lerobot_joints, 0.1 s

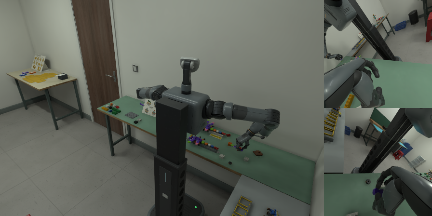R joints 51 85 -94 91 -54 70 41, 350 -342 890, -1 -1 -100, -72 69 0, 3, tips 17 31 108, 25 57 109, 6 45 64, -13 42 57. L joints 16 72 -23 73 104 -104 -130, 394 520 924, -1 -1 -100, 59 81 -2, 13, tips 17 -26 108, 26 -67 109, 6 -44 75, -13 -41 67. Torso joints 761. Base. Camera -986 -601 1889, 70 54 -46, 61 -79 0
{"right_j1.pos": 51.3, "right_j2.pos": 84.9, "right_j3.pos": -94.1, "right_j4.pos": 90.8, "right_j5.pos": -53.8, "right_j6.pos": 69.5, "right_j7.pos": 40.8, "right_grip.pos": 3, "right_thumb_x.pos": 16.9, "right_thumb_y.pos": 31.3, "right_thumb_z.pos": 107.7, "right_index_x.pos": 24.9, "right_index_y.pos": 57.4, "right_index_z.pos": 109.4, "right_middle_x.pos": 5.6, "right_middle_y.pos": 44.5, "right_middle_z.pos": 63.9, "right_ring_x.pos": -13.5, "right_ring_y.pos": 42.1, "right_ring_z.pos": 56.9, "left_j1.pos": 16.3, "left_j2.pos": 71.6, "left_j3.pos": -22.7, "left_j4.pos": 73.2, "left_j5.pos": 104.1, "left_j6.pos": -104.5, "left_j7.pos": -129.8, "left_grip.pos": 14, "left_thumb_x.pos": 17.0, "left_thumb_y.pos": -25.7, "left_thumb_z.pos": 107.7, "left_index_x.pos": 25.8, "left_index_y.pos": -67.3, "left_index_z.pos": 109.5, "left_middle_x.pos": 5.6, "left_middle_y.pos": -44.1, "left_middle_z.pos": 74.6, "left_ring_x.pos": -13.1, "left_ring_y.pos": -40.6, "left_ring_z.pos": 66.6, "t1.pos": 760.5, "forward.pos": 0.0, "left.pos": 0.0, "turn_left.pos": 0.0}

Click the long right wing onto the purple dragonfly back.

{"right_j1.pos": 50.4, "right_j2.pos": 83.1, "right_j3.pos": -92.8, "right_j4.pos": 97.9, "right_j5.pos": -51.6, "right_j6.pos": 59.4, "right_j7.pos": 55.2, "right_grip.pos": 0, "right_thumb_x.pos": 18.5, "right_thumb_y.pos": 40.6, "right_thumb_z.pos": 103.9, "right_index_x.pos": 23.9, "right_index_y.pos": 48.5, "right_index_z.pos": 104.4, "right_middle_x.pos": 5.6, "right_middle_y.pos": 44.8, "right_middle_z.pos": 63.7, "right_ring_x.pos": -13.3, "right_ring_y.pos": 41.5, "right_ring_z.pos": 57.4, "left_j1.pos": 16.3, "left_j2.pos": 71.5, "left_j3.pos": -22.7, "left_j4.pos": 73.1, "left_j5.pos": 104.1, "left_j6.pos": -104.5, "left_j7.pos": -129.8, "left_grip.pos": 14, "left_thumb_x.pos": 17.4, "left_thumb_y.pos": -25.2, "left_thumb_z.pos": 108.2, "left_index_x.pos": 25.9, "left_index_y.pos": -67.4, "left_index_z.pos": 109.5, "left_middle_x.pos": 5.6, "left_middle_y.pos": -43.9, "left_middle_z.pos": 74.2, "left_ring_x.pos": -13.2, "left_ring_y.pos": -40.8, "left_ring_z.pos": 66.7, "t1.pos": 760.6, "forward.pos": 0.0, "left.pos": 0.0, "turn_left.pos": 0.0}
